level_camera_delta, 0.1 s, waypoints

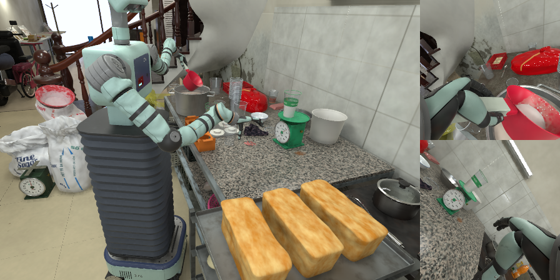R 210 505 1037, 46 89 2, 84 -44 31, 81, tips 13 -23 96, 18 101 97, 3 101 98. L -181 374 1890, 32 94 -13, -34 -2 -94, 27, tips 13 -18 105, 17 -57 105, 4 -58 105. Base. Camera 731, 1 47 88, 100 -3 0

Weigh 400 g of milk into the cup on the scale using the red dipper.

R500500499t501500501i500500499 L499499501500500500486t502481495i500514496m501505498 B500501500
